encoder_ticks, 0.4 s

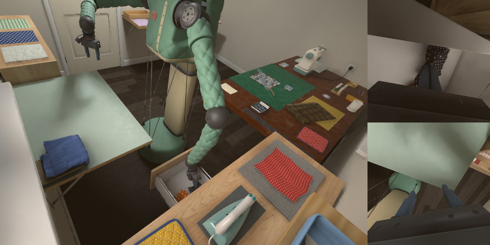R joints 53 64 -72 137 68 -91 35, 494 -252 1011, -1 0 -100, 58 -81 0, 66. L joints 29 56 -122 73 14 -42 -85, 200 707 410, -1 50 -87, -1 87 50, 3. Torso joints 836. Base. Camera 837 1038 1663, -53 -50 -69, -78 61 16
2650,2776,1225,3609,2819,1018,2449,66,2376,2685,656,2879,2212,1569,1076,3,836,0,0,2048

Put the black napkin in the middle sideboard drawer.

2650,2775,1225,3609,2818,1018,2449,66,2365,2658,661,2862,2218,1562,1080,0,836,0,0,2048
